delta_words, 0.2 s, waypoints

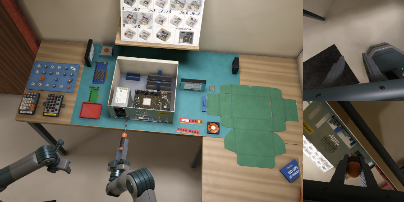R -170 1510 515, 15 3 99, -74 67 9, 29. L -461 1439 345, 0 100 0, 97 0 -23, 50. Base. Camera 2401, -1 89 45, 100 1 0

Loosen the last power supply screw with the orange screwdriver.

R right 2 up 2 tipnear 3 tipright 26 close 9 L down 1 away 1 B500500500
